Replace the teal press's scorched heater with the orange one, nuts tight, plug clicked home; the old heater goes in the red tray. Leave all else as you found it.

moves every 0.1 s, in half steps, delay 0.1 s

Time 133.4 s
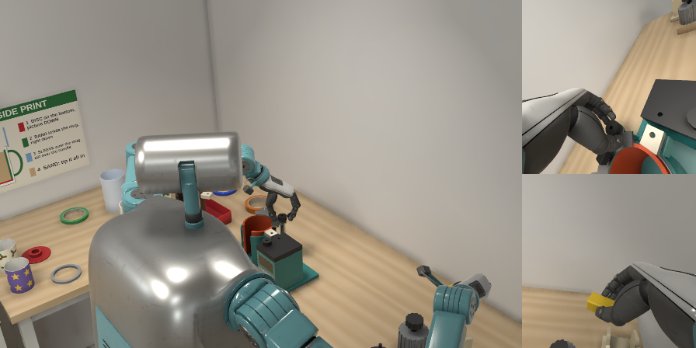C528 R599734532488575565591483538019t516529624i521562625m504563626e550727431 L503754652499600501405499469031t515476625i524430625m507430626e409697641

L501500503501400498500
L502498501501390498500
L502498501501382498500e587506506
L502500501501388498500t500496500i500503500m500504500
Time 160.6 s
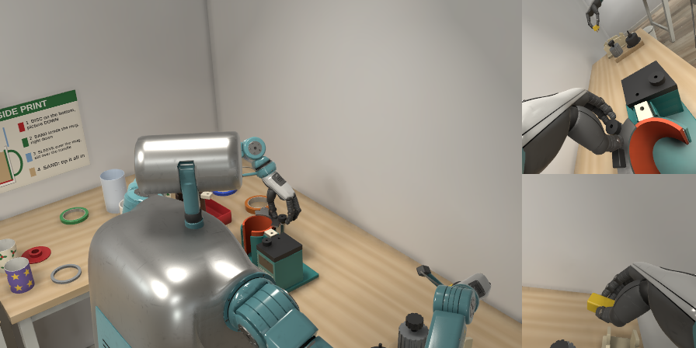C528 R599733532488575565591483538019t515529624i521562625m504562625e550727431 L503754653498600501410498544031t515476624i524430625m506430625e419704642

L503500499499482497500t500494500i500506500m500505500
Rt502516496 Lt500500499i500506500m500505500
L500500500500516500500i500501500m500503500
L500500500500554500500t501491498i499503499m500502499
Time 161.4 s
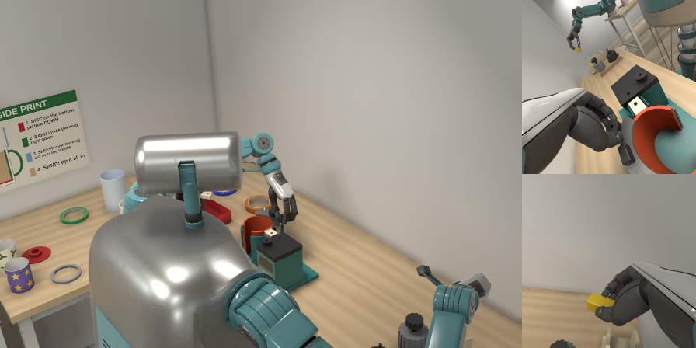C528 R599734532488575565591483538019t516529624i521563625m504562625e550727431 L503754653500600501451499587019t519470624i524435626m505437624e434705641

L499498497500532500500
Lt495480493
hold
hold
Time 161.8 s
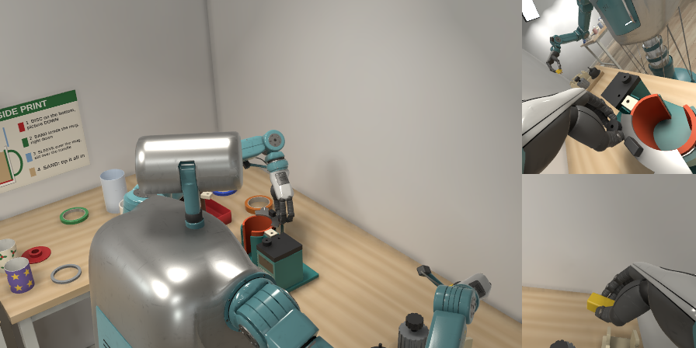C528 R599734532488575565591483538019t516529624i521563625m504562625e550727431 L503754653500600500463500593019t520471624i524435625m506438625e438704640

L496476494t497490497i499506498m500503498
L494456489502496501500t500500501i500501500m500501500
L494454484500470500500t501500500i500499500m500500499
L493478482500440500500t501504500i500495500m500497500
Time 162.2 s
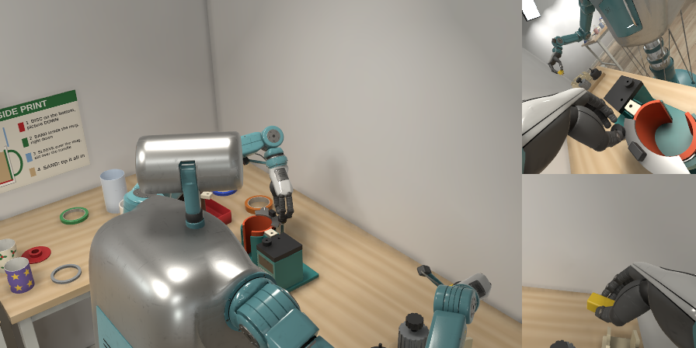C528 R599734532488575565591483538019t516529624i521563625m504562625e550727431 L503748651500600501460499592017t519470624i524437625m506438624e436703641

L490498478500422500500t498509500i500491500m500490501e396494507
L488500473500414500500t497509500i500491500m500489501
L486500468498410499500t497507500
L485502465499410497500
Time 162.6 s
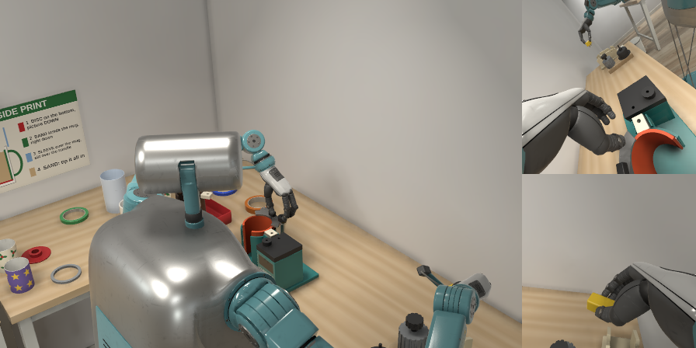C528 R599734532488575565591483538019t516529624i521563625m504562625e550727431 L501747646499600501417498556036t517478624i524428625m506428625e418701642

L486502468499412497500
L488502468498414499500t499501500m501499500
L488502467498416499500t499500500
L488502467500416500500
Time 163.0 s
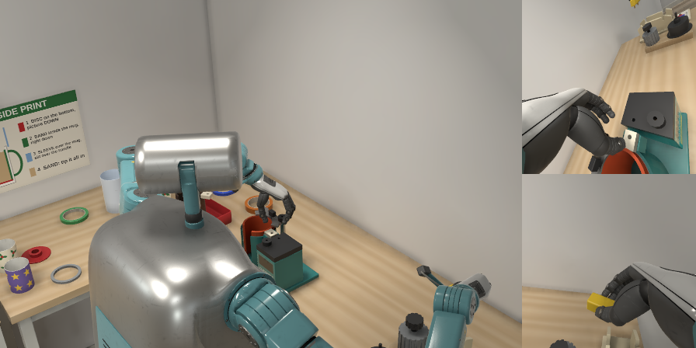C528 R599734532488575565591483538019t516529624i521563625m504562625e550727431 L498748639499600500400499497040t516481624i524426625m506426625e403699640

L488502468500414500500
L490500469501410498500
L489500471501410498500e552510512
L490500469501410498500e572510514
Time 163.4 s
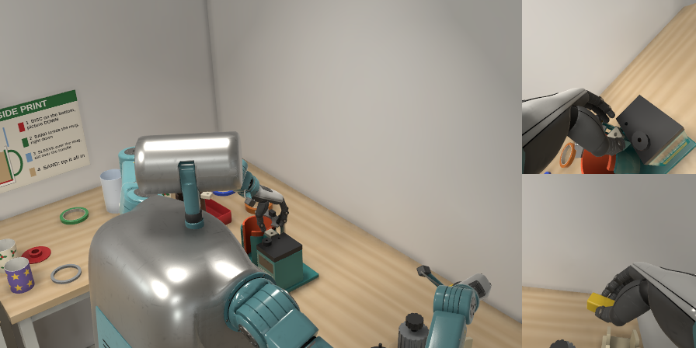C528 R599734532488575565591483538019t516529624i521563625m504562625e550727431 L495748633499600500420500440040t515481624i524426625m507425625e404700640

L489500471500416500500
L490500474500426500500
L491502476500438500500
L494502480499448502500e565498500
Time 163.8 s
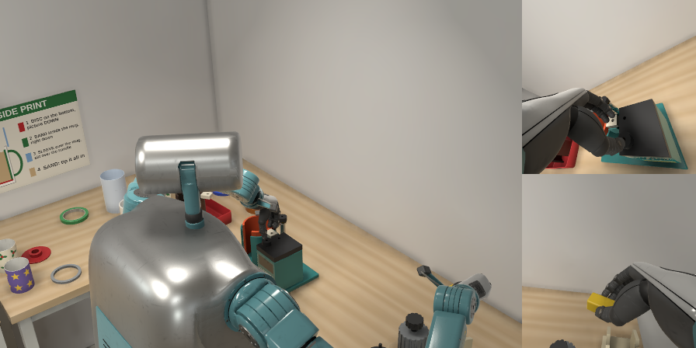C528 R599734532488575565591483538019t516529624i521563625m504562625e550727431 L493748627501600500465500406040t515481624i524426625m507425625e419703642

L496502485499460502500e550480500
L495500491500470500500e536478498
L496500494500482500500e520484500
L497502497499490502500
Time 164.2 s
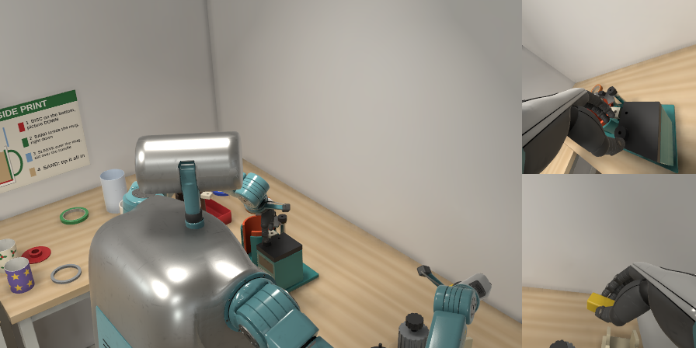C528 R599734532488575565591483538019t516529624i521563625m504562625e550727431 L491748624501600500491500400040t515481624i524426625m507425625e430701642

Le506490501
hold
hold
hold
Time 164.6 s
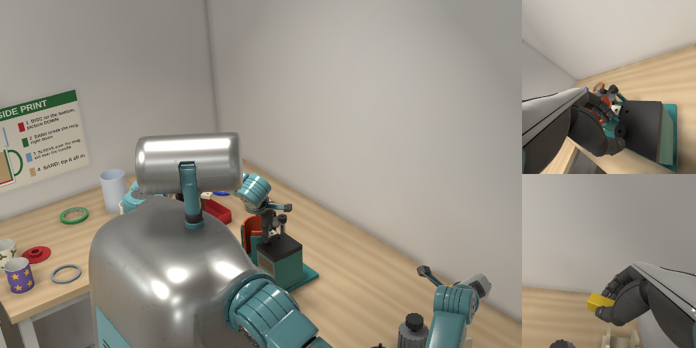C528 R599734532488575565591483538019t516529624i521563625m504562625e550727431 L491748624500600500494500400040t515481624i524426625m507425625e431699642

hold
Rt500516495i500491497 L501516498e503498499
L503532499t500497500i500502500m500503500e502498501
L502534501t500495500i500504500m500505500e504496500
L500528500t500495500i500504500e504494500
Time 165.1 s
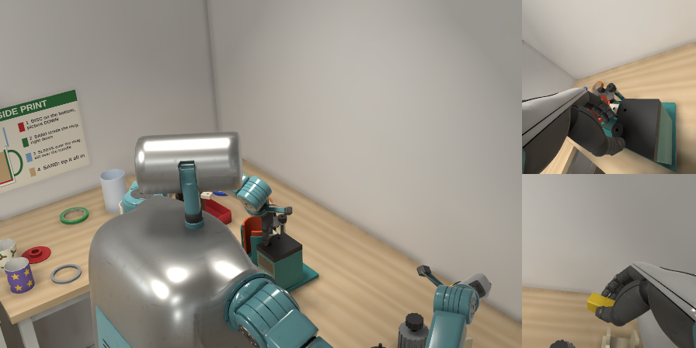C528 R599734532488575565591483538019t515529624i521562625m504562625e550727431 L491752624500600500494500400039t515480624i524427625m507426625e432699642

L500514500t500496500i500504500m500505500e502492501
Lt500496500i500504500m500505500e499488502
L500500500t500496500i500504500m500505500
Lt500496500i500504500m500505500
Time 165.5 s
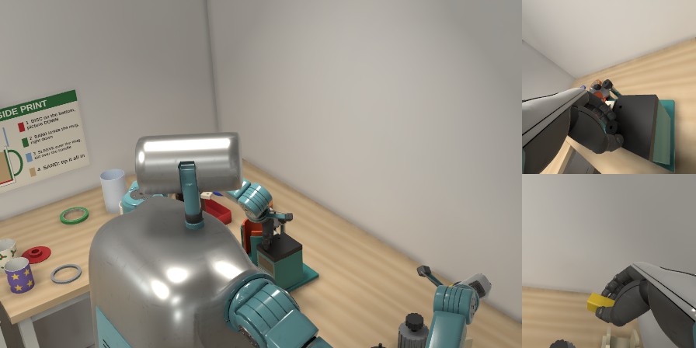C528 R599734532488575565591483538019t515529624i521562625m504562625e550727431 L491755624500600500494500400027t516474624i524432625m507433625e432697642

Lt499500500i500504500m500501500
Li500504500
Li500505500m500499500
Lt501493499i500501500m499504499
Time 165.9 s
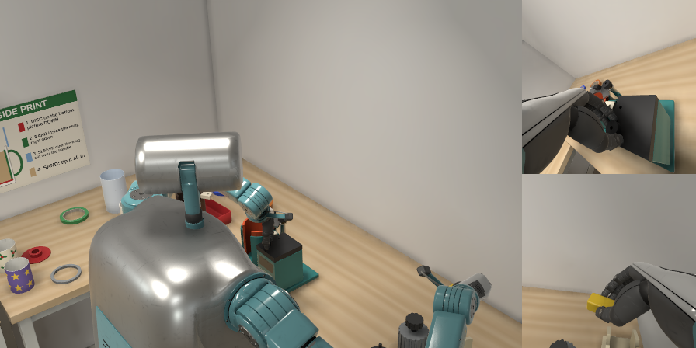C528 R599734532488575565591483538019t515529624i521562625m504562625e550727431 L492755624500600500494500400024t515474625i524436625m507435626e433697642

Lt502487497i499502499m499506498
Lt501490498i499501499m500504499
Lt501491498i499503499m500504499
Lt501490497i499505498m500505498
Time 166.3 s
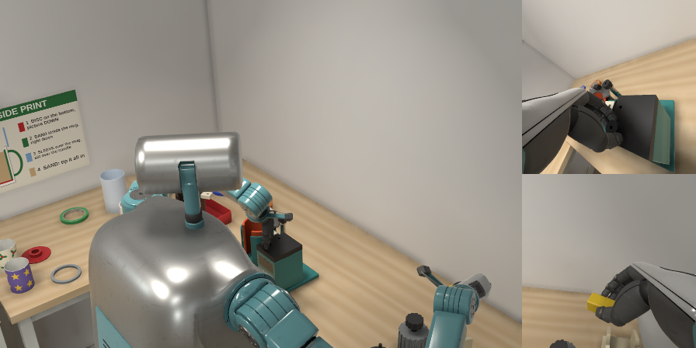C528 R599734532488575565591483538019t515529624i521562625m504562625e550727431 L492755624500600500494500400021t516472624i524436625m506436625e433697642

Lt501489497m500506498
L500488500
L501464503i500505499e500468500
L513456521500488500500t500488497e510446498
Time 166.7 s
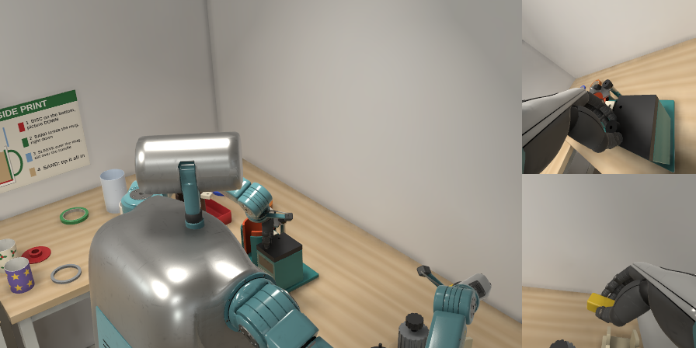C528 R599734532488575565591483538019t515529624i521562625m504562625e550727431 L491754624500600500494500400021t516471624i523436625m506436625e432697642

L533468554500468500500i499506499e524442495
L548484584500452500500i499506498m500507497e539458491
L551492599500444500500t501487497e544478489
L536496603501440498500t501485496i499507498m499508497
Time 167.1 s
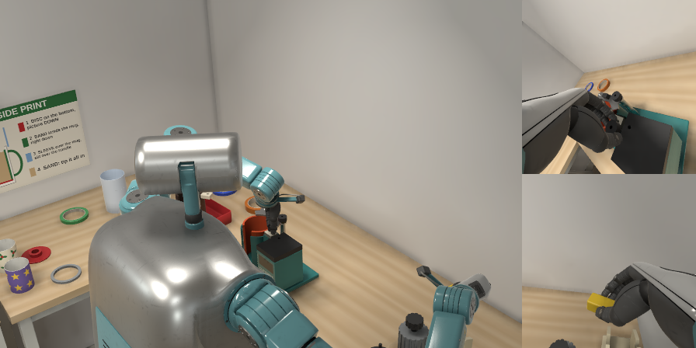C528 R599734532488575565591483538019t515529624i521562625m504562625e550727431 L497748634500600500513500401020t515471624i524436625m507436625e437686641

L508500606501436498500
L478502604500436500500e507506499
L456502596502440501500e493494501
L447500581503448499500e488492503
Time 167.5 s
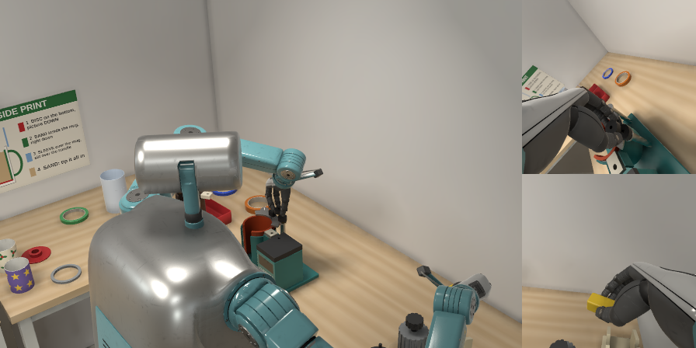C528 R599734532488575565591483538019t515529624i521562625m504562625e550727431 L500748655500600499555499417020t515471624i524437625m506436625e443687639

L450500563503456499500e488498503
L465508544500470500500
L483520523
Rt502516495 L494520508502496501500
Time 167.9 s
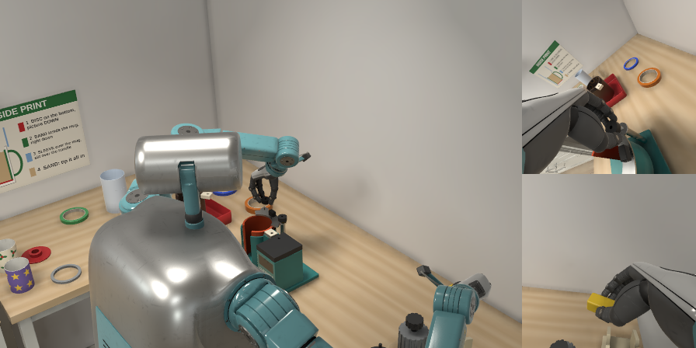C528 R599734532488575565591483538019t515529624i521562625m504562625e550727431 L490748669501600500579499438020t515471624i524437625m506436625e440686640

L497510501502500501500
hold
hold
hold
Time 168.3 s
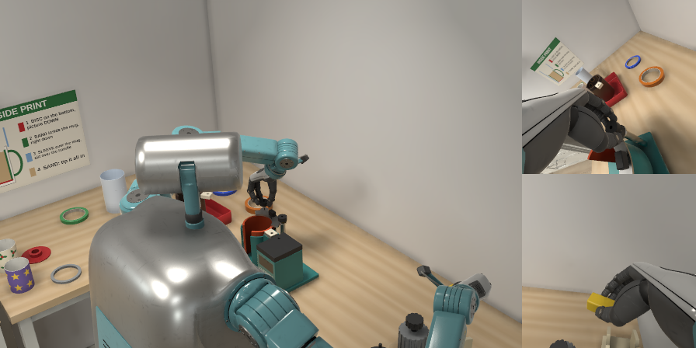C528 R599734532488575565591483538019t516529624i521563625m504562625e550727431 L489751670500600500579500439020t515471624i524437625m506436625e440687640

hold
L502504501
L504508502
L504510502
L502508501
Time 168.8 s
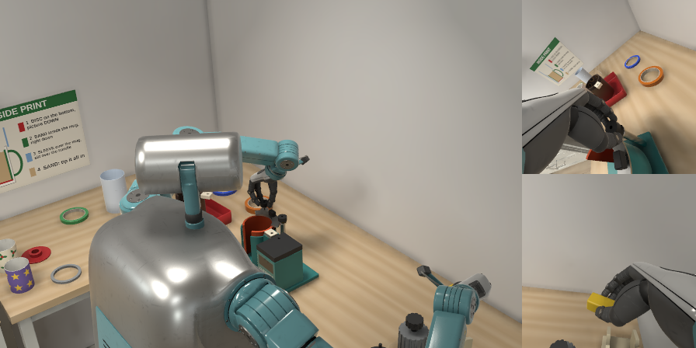C528 R599734532488575565591483538019t516529624i521563625m504562625e550727431 L490752671500600500579500439020t515471624i524437625m506436625e441688640

L500504500
hold
hold
L500500500
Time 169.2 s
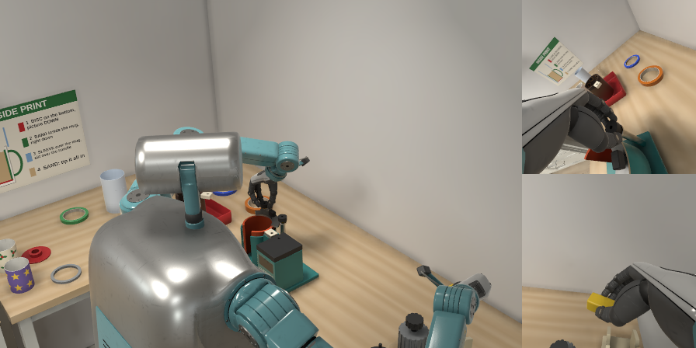C528 R599734532488575565591483538019t516529624i521563625m504562625e550727431 L490753671500600500579500439020t515471624i524437625m506436625e441688640

hold
L500502500
L500506500
L500508500500526500500
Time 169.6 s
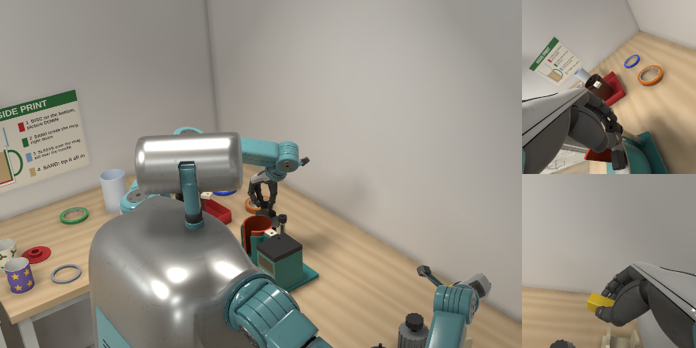C528 R599734532488575565591483538019t516529624i521563625m504562625e550727431 L490753671500600500579500439020t515471624i524437625m506436625e441688640

L502504501500574500500
L502502501500610500500e409484513
L500502500498624499500
L501502498498626499500
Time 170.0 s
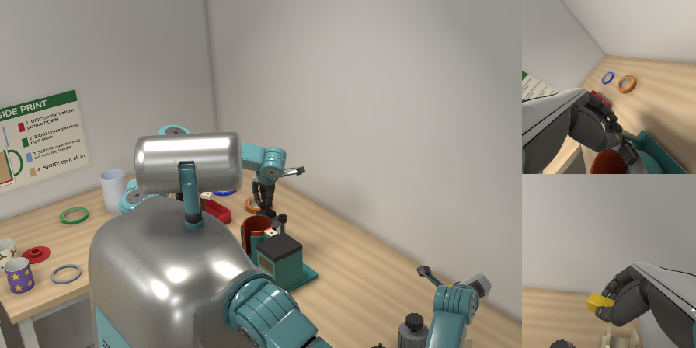C528 R599733532488575565591483538019t516529624i521563625m504562625e550727431 L490753671500600500536500407020t515471624i524437625m506436625e431687642

L501502498500626500500e389506495
L501502498501620498500
L501502498499608497500
L501502498498598499500
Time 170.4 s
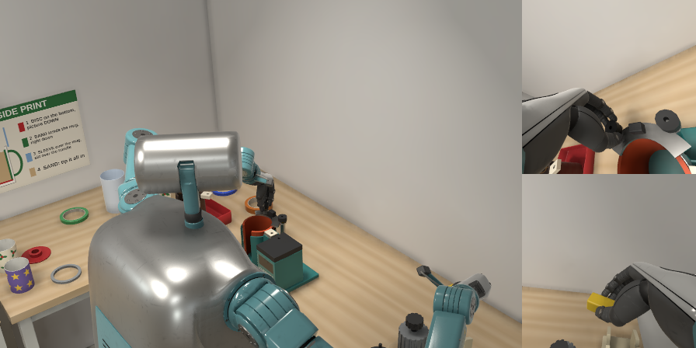C528 R599734532488575565591483538019t516529624i521563625m504562625e550727431 L490753670500600500451500413020t515471624i524437625m506436625e409688641

L501502498498590499500
L501502498500582500500
L500502500500576500500
L500502500500576500500
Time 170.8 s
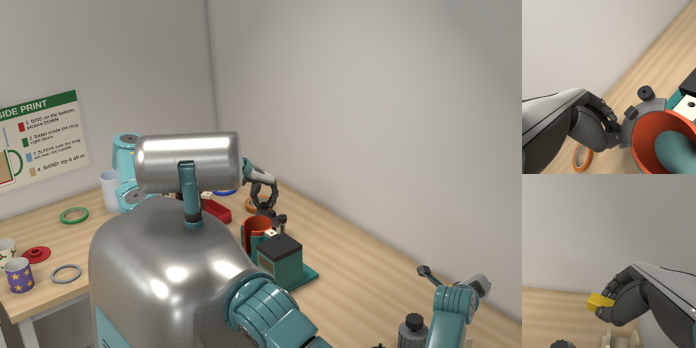C528 R599734532488575565591483538019t516529624i521563625m504562625e550727431 L490753670499600500410499457020t515471624i524437625m506436625e400690639

L500502500500576500500
L500502500500576500500e535522511
L503502499500566500500t500491498i499504499m501504499
L503502499499540497500t500498500i500501500m500501500
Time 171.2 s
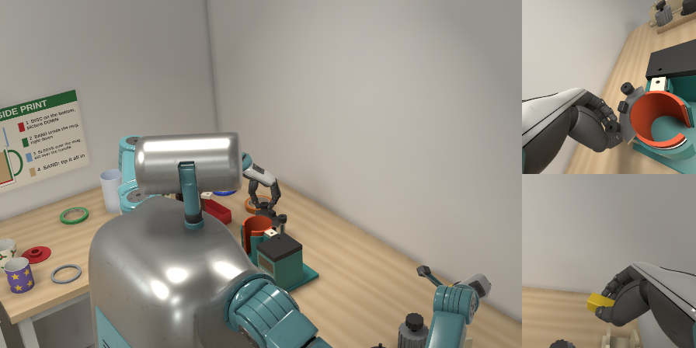C528 R599734532488575565591483538019t516529624i521563625m504562625e550727431 L490754670500600500400500509020t516471624i524437625m506437625e404692640

L501500498t499500500i500499500m500499500
Lt499500500i500498500m499498500
L501502498t499501500i500497500m500497500
Lt500502499i500497500m500497500
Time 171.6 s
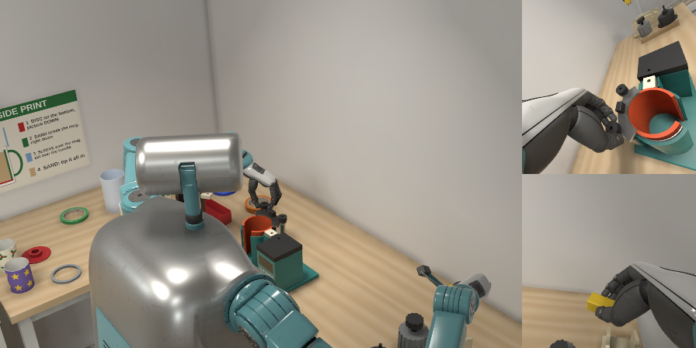C528 R599734532488575565591483538019t516529624i521563625m504562625e550727431 L490753670501600500402501520024t516474625i524436625m505435625e407694641

Lt500503499i500496500m500496500
hold
hold
Lt499500500i500499500
Lt500499500m501499500
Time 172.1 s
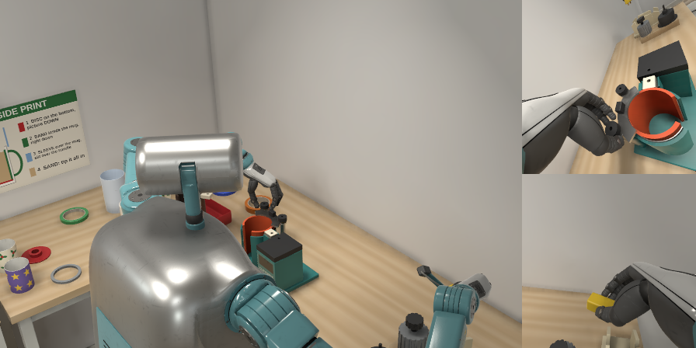C528 R599734532488575565591483538019t516529624i521563625m504562625e550727431 L490754670501600500402501520031t515477624i524431625m505431625e407694641

L499498502
L499498502501488503500
L499498502501458503500
Rt500516495 L499500502501432503500
L500498500500422500500
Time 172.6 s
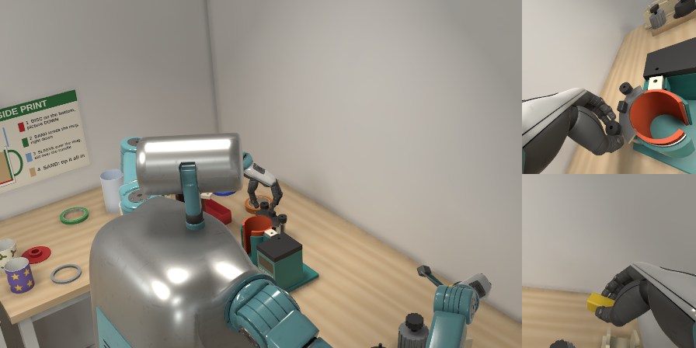C528 R599734532488575565591483538019t516529624i521563625m504562625e550727431 L489754671498600500400498494031t515476624i524431625m506430625e403693640

L501498498501420498500
L501500498501420498500
L502500501501420498500
L501500503500412500500
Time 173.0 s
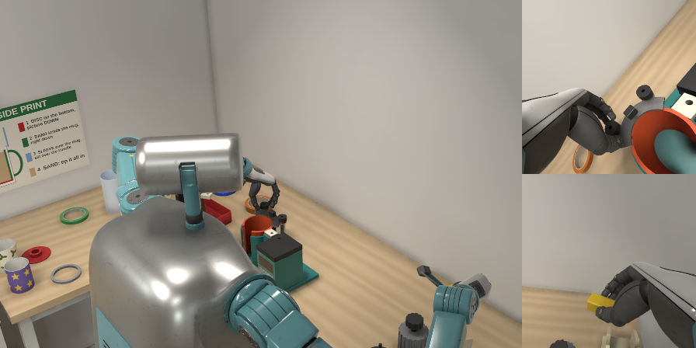C528 R599734532488575565591483538019t515529624i521562625m504562625e550727431 L490753670499600500415499447031t515476624i524431625m506430625e400692639

L501500503500404500500
L502498501501396498500
L502500501503384499500
L502500501502376501500
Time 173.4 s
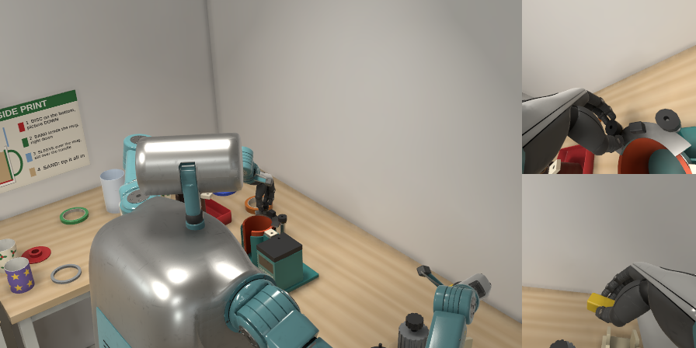C528 R599734532488575565591483538019t515529624i521562625m504562625e550727431 L490753670500600499469499405031t515476624i524431625m506430625e407692641

L502500501499374502500
L500500500499374502500e615504496
L498502499499374502500
L499500497501402503500t500496500i500505500m500505500e585502485
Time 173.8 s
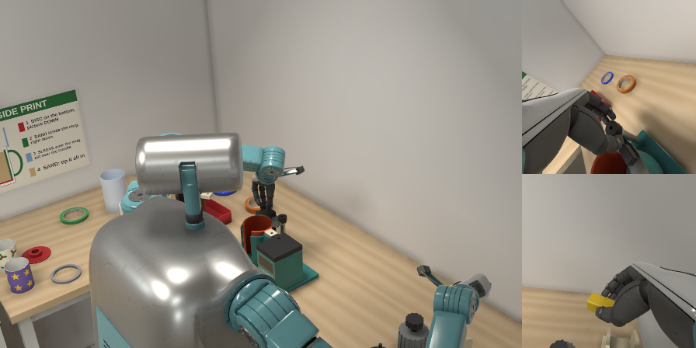C528 R599733532488575565591483538019t515529624i521562625m504562625e550727431 L490753671500600500555500416031t515476624i524431625m506430625e429693642

L502502496499450502500
Li500505500m500505500
Lt500497500i500501500m500501500
L500500500500526500500
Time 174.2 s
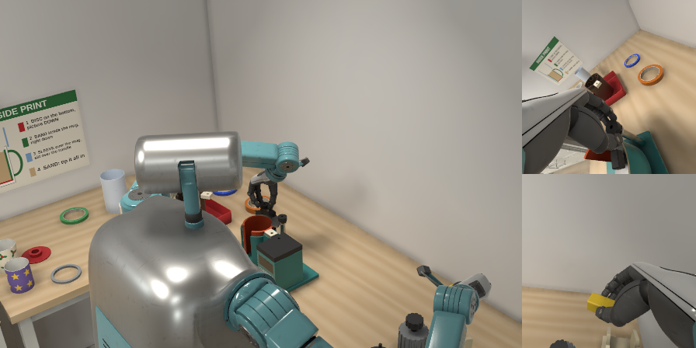C528 R599734532488575565591483538019t515529624i521562625m504562625e550727431 L490753670500600500579500439023t516473624i524435626m506434626e440693640

L500500500500574500500i499502499m500502499
L500500500500610500500t500493498i499506498m500506498e407488514
L500500500500624500500t500488497i499508498m500508497
L500500500498626499500t500486496i499508498m500508497e386494500
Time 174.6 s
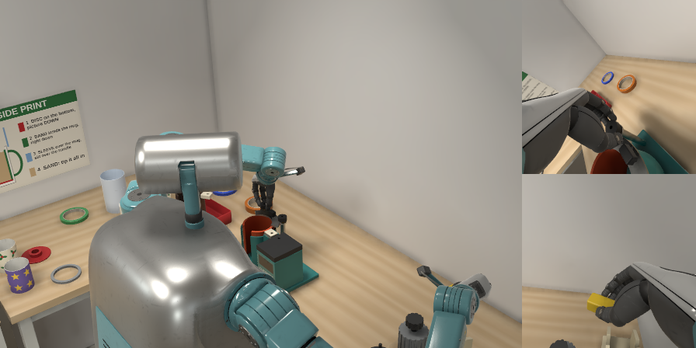C528 R599734532488575565591483538019t515529624i521562625m504562625e550727431 L490753670499600500535500406021t516472624i524436625m506435625e430692642

L500500500498624499500
L498500499499618497500
L500500500499610497500
L500500500498602499500
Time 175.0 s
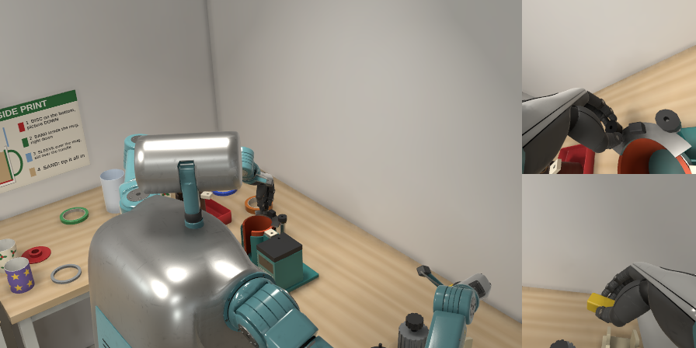C528 R599734532488575565591483538019t515529624i521562625m504562625e550727431 L490753670499600500451499413020t516471624i524437625m507435625e408692641

L500500500500592500500
L500500500500582500500
L500500500500578500500e502496501
L499500502500580500500
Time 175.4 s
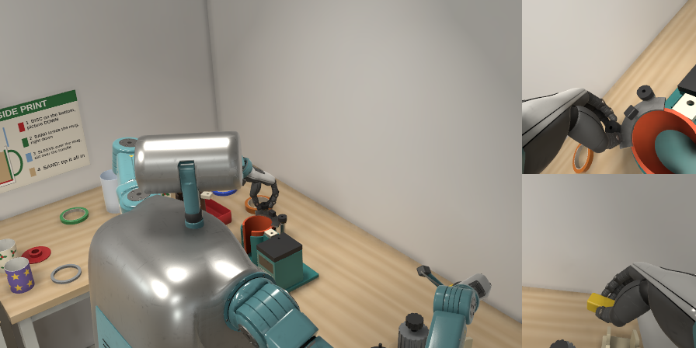C528 R599734532488575565591483538019t515529624i521562625m504562625e550727431 L490753670499600500409499459020t516471624i524437625m507435625e400693639

L499500502500580500500
L502498501499580497500t500488497i499506499m500506498
L502498501499560497500t500495498i500503499m500503499e535520509
L503498499500530500500t499500500i500500499m500499500
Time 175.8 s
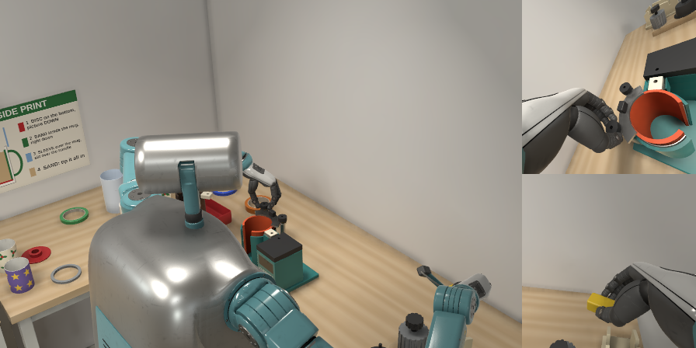C528 R599734532488575565591483538019t515529624i521562625m504562625e550727431 L490753670500600500401500513021t516472624i524437625m507436625e405694641

Lt499500500i500499500
L500498500500500500500t499501500i500498500m500498500
L500500500500476500500t499501500i500497500m500497500
L500502500500446500500t499502500i500497500m500497500
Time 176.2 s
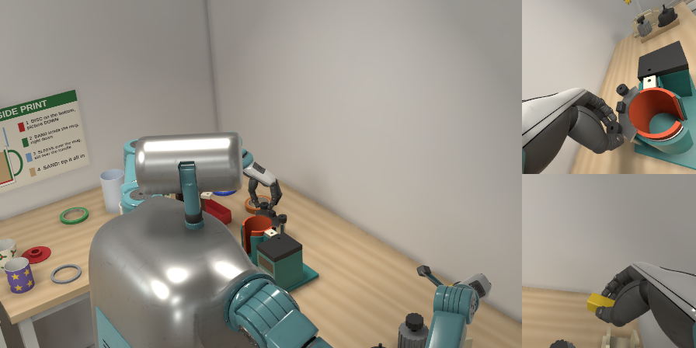C528 R599734532488575565591483538019t515529624i521562625m504562625e550727431 L490753671500600500402500518025t516475624i524435625m507434625e407695641

L498502499500426500500
L498500499500420500500
Rt502516495 L501500498500420500500i500498500m500499500
L503500499500420500500m500499500
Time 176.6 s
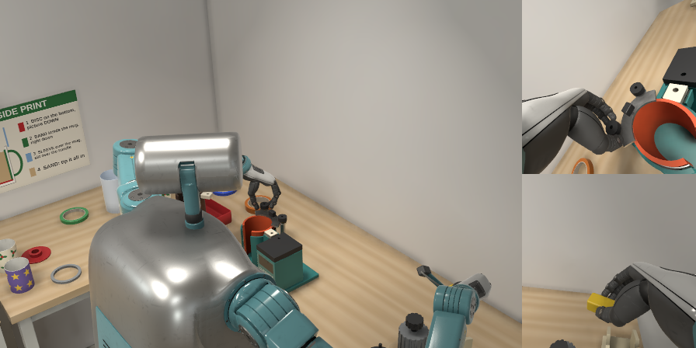C528 R599734532488575565591483538019t515529624i521562625m504562625e550727431 L490753670500600500405500467029t516476624i524433625m507431625e400694639

L500500500500414500500
L501498503500406500500
L501498503500400500500
L502500501502390501500
